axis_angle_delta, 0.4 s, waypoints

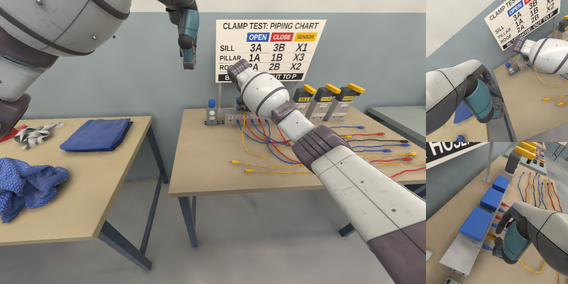R 982 -239 114, 21 20 -96, 1 -98 -20, 2, tips 21 42 133, 28 73 136, 9 56 79. L 656 23 429, 0 0 -100, -100 0 0, 13, tips 24 -34 133, 26 -81 135, 8 -55 93. Base. Head -4 40. Camera 228 -5 530, 76 -5 -64, -7 -100 0

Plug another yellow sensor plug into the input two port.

right position: -9.6 -0.2 0.6; rotation: -0.09 -0.20 0.97 17.9; gripper: 1.5; thumb: 0.3 -0.7 0.0; index: -0.2 1.0 -0.1; middle: 0.0 -0.1 1.2
left position: -0.1 -0.1 0.0; rotation: 0.76 -0.63 0.14 0.1; gripper: 1.3; thumb: 0.0 0.1 0.0; index: 0.0 0.1 0.0; middle: 0.0 0.0 0.0
base: 0.0 0.0 0.0
